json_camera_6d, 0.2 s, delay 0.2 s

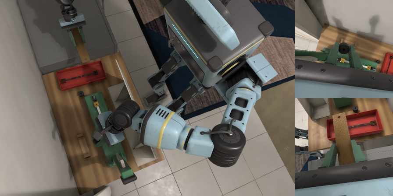R -327 -268 1250, 19 85 49, -92 33 -22, 37. L -184 154 957, -57 50 65, -47 -85 24, 25. Base. Camera 1264, 12 -31 -94
{"right": {"position": [-0.327, -0.268, 1.250], "rotation": [0.351, 0.410, -0.842, -0.918, 0.329, -0.222], "gripper": 0.037}, "left": {"position": [-0.184, 0.154, 0.957], "rotation": [-0.676, 0.167, -0.718, -0.467, -0.850, 0.242], "gripper": 0.025}, "base": [0.000, 0.000, 0.000]}

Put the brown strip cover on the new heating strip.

{"right": {"position": [-0.293, -0.179, 1.225], "rotation": [0.350, 0.408, -0.843, -0.918, 0.327, -0.223], "gripper": 0.027}, "left": {"position": [-0.184, 0.154, 0.957], "rotation": [-0.676, 0.167, -0.718, -0.467, -0.851, 0.242], "gripper": 0.000}, "base": [0.000, 0.000, 0.000]}
